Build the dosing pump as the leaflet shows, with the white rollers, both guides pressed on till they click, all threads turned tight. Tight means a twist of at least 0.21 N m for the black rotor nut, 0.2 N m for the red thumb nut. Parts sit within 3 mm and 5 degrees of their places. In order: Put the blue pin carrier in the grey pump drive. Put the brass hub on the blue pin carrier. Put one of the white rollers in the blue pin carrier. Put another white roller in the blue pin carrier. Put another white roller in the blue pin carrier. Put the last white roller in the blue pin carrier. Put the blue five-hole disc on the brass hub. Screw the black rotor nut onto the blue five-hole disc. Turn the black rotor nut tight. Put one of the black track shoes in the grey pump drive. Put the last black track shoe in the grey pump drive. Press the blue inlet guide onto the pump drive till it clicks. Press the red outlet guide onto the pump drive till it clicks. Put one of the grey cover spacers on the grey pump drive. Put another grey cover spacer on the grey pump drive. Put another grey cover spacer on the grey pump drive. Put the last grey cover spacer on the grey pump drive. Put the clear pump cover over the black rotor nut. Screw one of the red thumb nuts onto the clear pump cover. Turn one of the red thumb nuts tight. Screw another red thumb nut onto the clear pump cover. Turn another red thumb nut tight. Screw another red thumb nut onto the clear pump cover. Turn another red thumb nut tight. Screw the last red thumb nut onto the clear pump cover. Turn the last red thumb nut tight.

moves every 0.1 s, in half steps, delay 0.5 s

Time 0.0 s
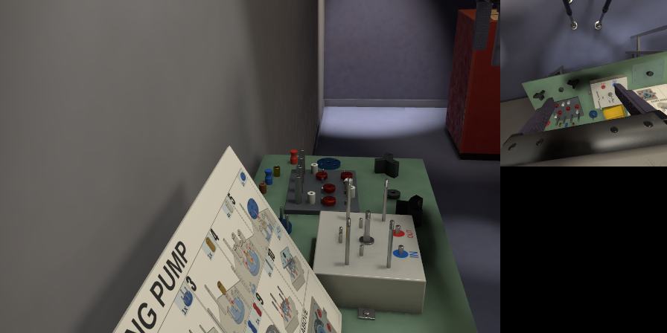C524 R588542440500600501482501402110e589516354

hold
B505498500
B517495499
B532490498
B544486498
B549485498
B545486498
B533490498
B516495499
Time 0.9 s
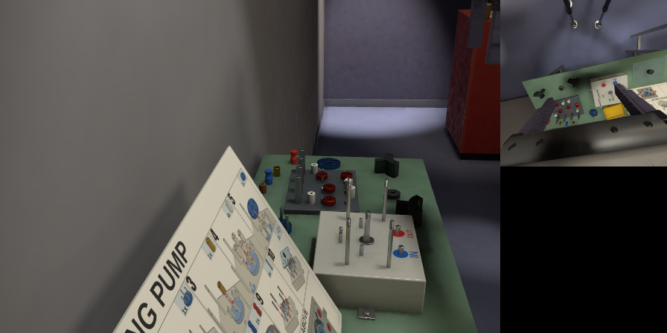C524 R585542442500600501482501402110e586516355

hold
hold
hold
hold
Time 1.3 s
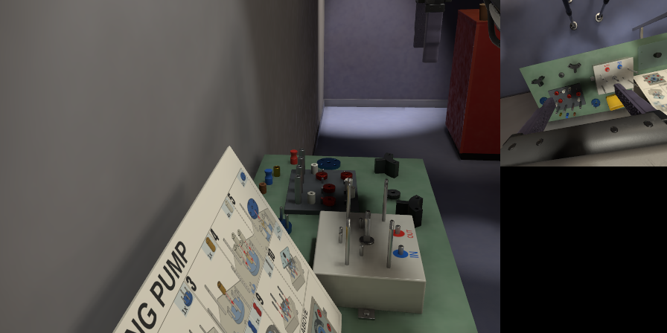C524 R566543453501600501481501402110e568516366

hold
hold
R488514501500492500462
R471532502498484501500
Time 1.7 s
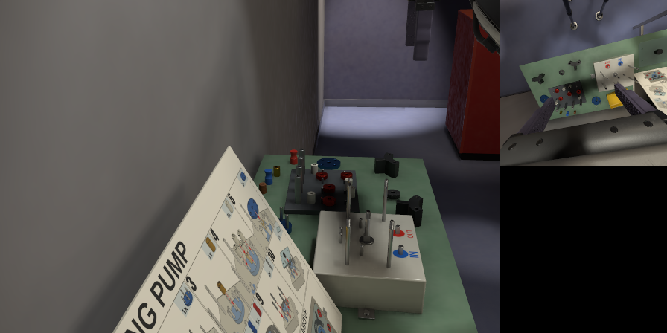C524 R565542453500600501481501402110e564516368

R457548501498476501500
R449558504500470500500
R441568506500466500500
R437572505500464500500
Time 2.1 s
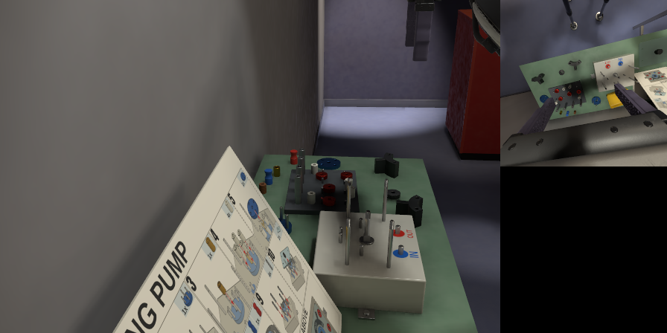C524 R565542454500600501482501402110e565516368

R435572505501462502500e475544501
R435572505501462502500e472548504
R435572505502464501500e479538506
R435572505501464502500
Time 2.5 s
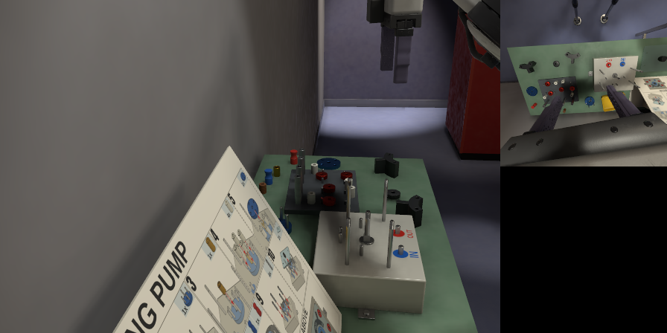C524 R555554454500600500501500400075e563518367

R437572505500462500500
R438574507500462500500
R437576505501462502500
R439576506501464502500
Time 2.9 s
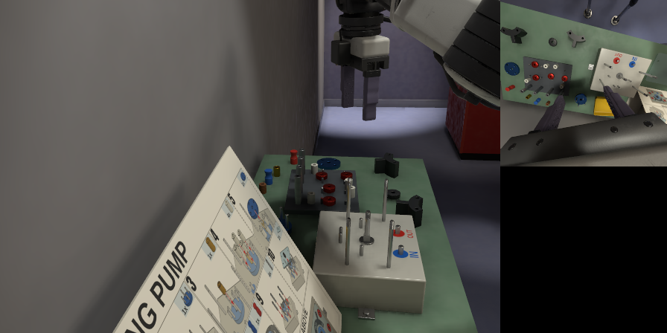C524 R541569455500600500529500404072e559526367

R441576506500464500500
R441574506500462500500
R445568505501466502500
R454560504501472502500
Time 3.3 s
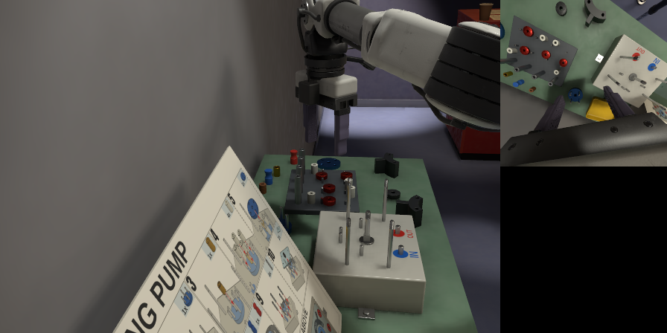C524 R527585456501600499554499416072e555532370

R466546503501478502500
R476532502501484502500
R486516502
R496504501500498500500
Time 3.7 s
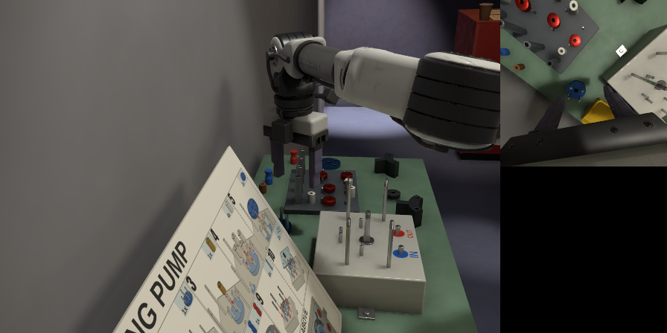C524 R514601457501600499575499434072e551539374

R500498500
hold
hold
R500500500
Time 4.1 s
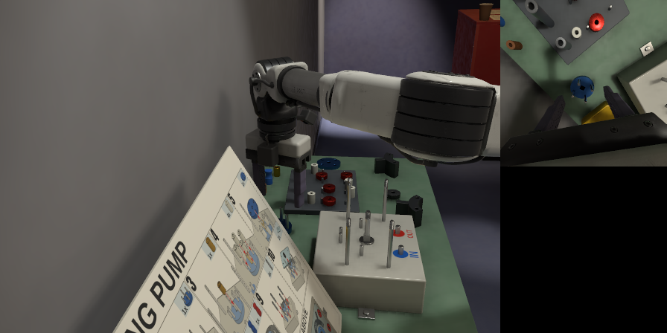C524 R507610457500600500584500445072e548544377

R498506499
R495520495502498499500
R493532496
R495538495
R498540499
R500538500
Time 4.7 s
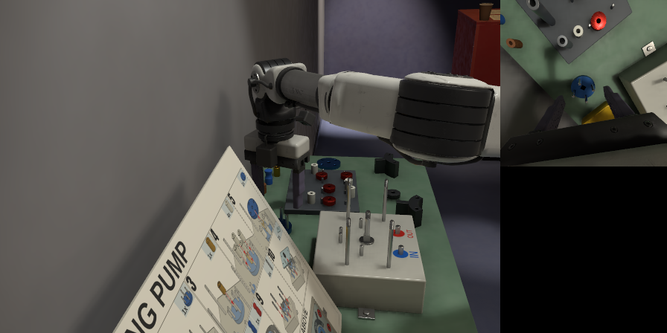C524 R507610458500600500584500446072e548545377

R501534502
R501528502
R500518500
hold
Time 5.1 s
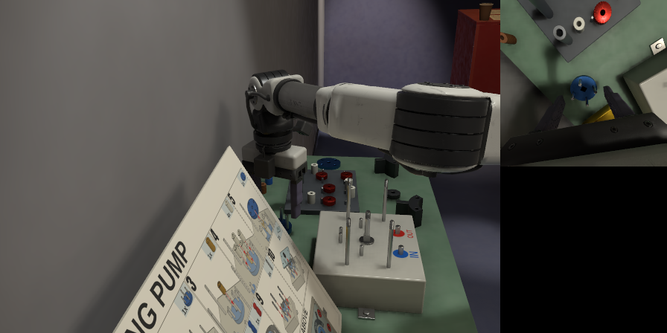C524 R505616457500600500584500446072e548548377

hold
hold
R500500500500500500460
R500500500500500500460
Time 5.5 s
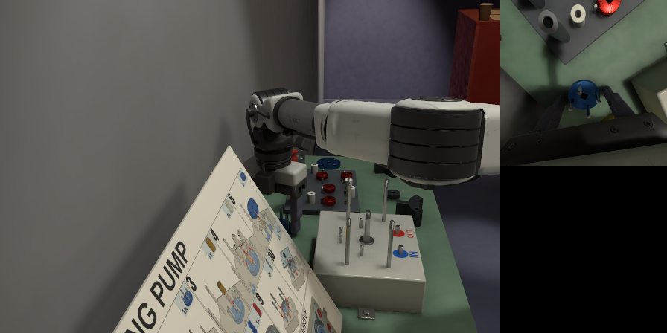C524 R505623457500600500584500446072e547552377

R500500500500500500460
R500500500500500500460
R500500500500500500460
R500500500500500500490
R502490499500502500490
R503470497500504500490
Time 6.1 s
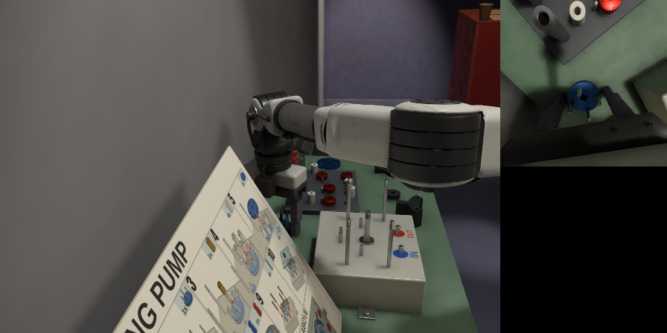C524 R505624457500600500584500446071e547552377

R506448492500508500500
R514432484500512500500
R522422473500516500500
R530414467500518500500
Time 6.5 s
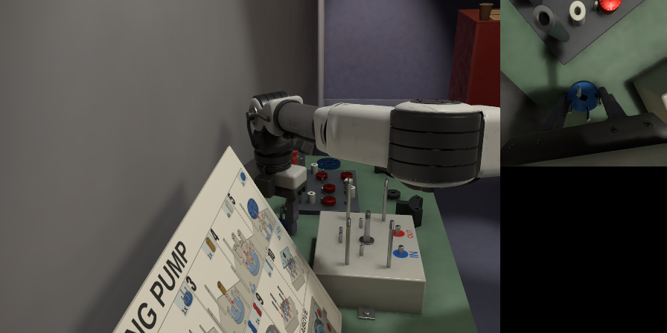C524 R505624457500600500584500446057e547552377

R532412464500518500500
R532414464500518500500
R535416461498518501500
R540420456498518499500
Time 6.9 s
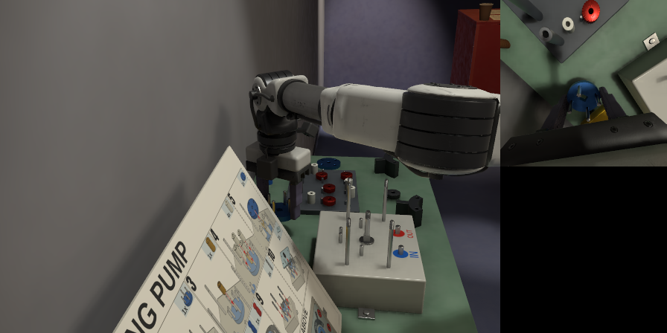C524 R508613454500600500580500440057e549547374

R548436449499518498500
R558462439500518500500
R564486431500518500500
R566504430499518498500
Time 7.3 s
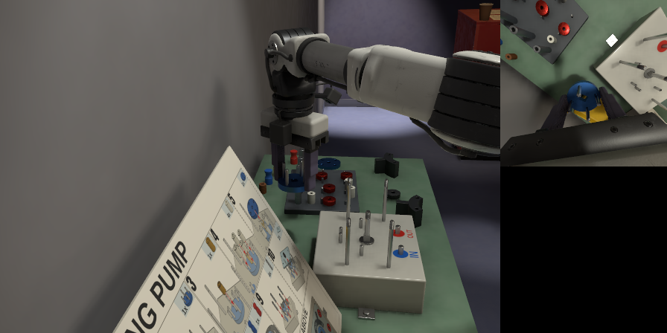C524 R515594447499600501571501430057e555538366

R560520438499516498500
R548536449500514500500
R534542464500512500500
R522536475499510498500
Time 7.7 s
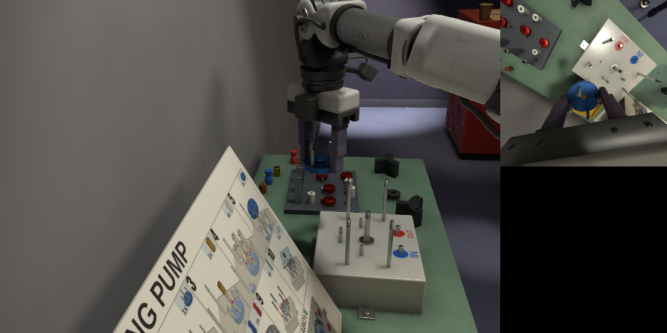C524 R526583435499600500561501421057e564532355

R513524486
R507510494500502500500
hold
hold
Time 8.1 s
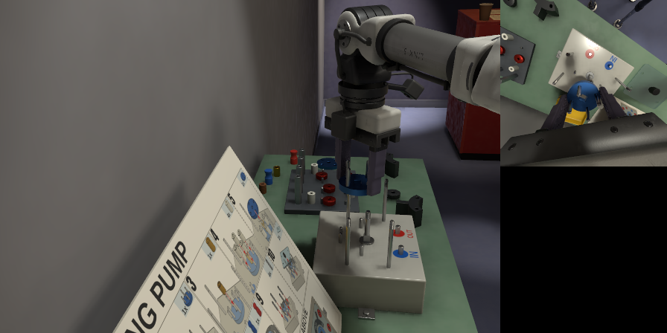C524 R538588423499600500552500414057e575535341

hold
R501506502
R502512501
R502514501501500498500
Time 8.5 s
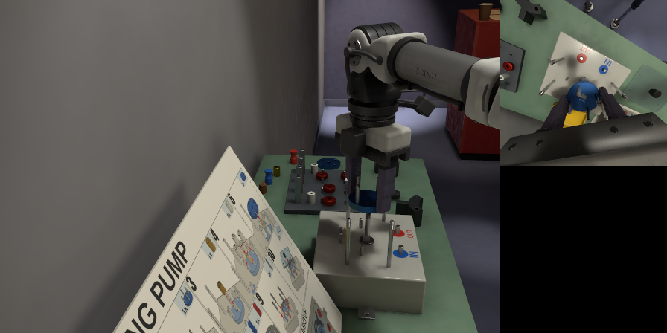C524 R540593420500600500549500413057e578539338

R502514501
R501520502
R501526502
R501532502
R500534500
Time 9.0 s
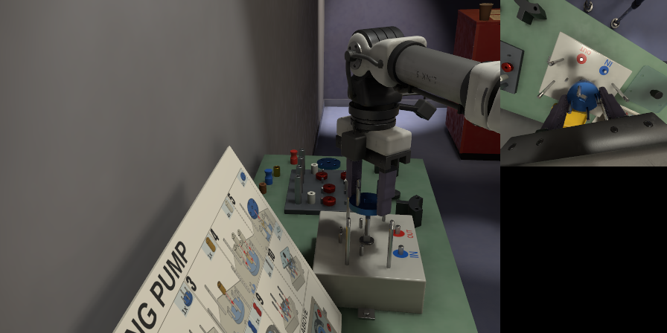C524 R540594420500600500549500413057e578539338

R502530499
R501522502
hold
R500502500
